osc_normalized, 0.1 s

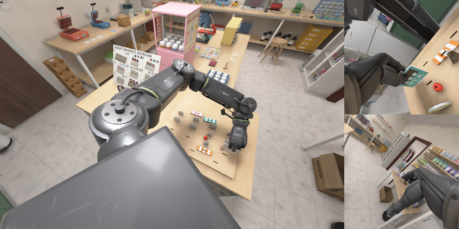R 481 -351 1312, 38 0 -92, 92 0 38, 81, tips 13 -10 103, 18 89 104, 3 90 105, -11 90 102, -24 88 86. L 437 71 950, 6 -30 -95, 86 49 -10, 0, tips 13 -32 104, 20 -45 106, 5 -46 105, -8 -35 50, -18 -34 46. Base. Head 57 54. Camera 94 60 1474, 32 50 -80, 84 -55 0

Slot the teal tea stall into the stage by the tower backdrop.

[0.000, 0.000, 0.000, 0.000, 0.000, 0.000, -1.00, 0.000, 0.000, 0.000, 0.000, 0.000, 0.000, 0.000, 0.000, 0.000, 0.000, 0.000, 0.000, 0.000, 0.000, 0.000, -0.083, 0.086, 0.033, 0.001, -0.002, 0.094, 1.00, 0.000, 0.000, 0.000, 0.000, 0.000, 0.000, 0.000, 0.000, 0.000, 0.000, 0.000, 0.000, 0.000, 0.000, 0.000, 0.000, 0.000, 0.000, 0.000, 0.000]
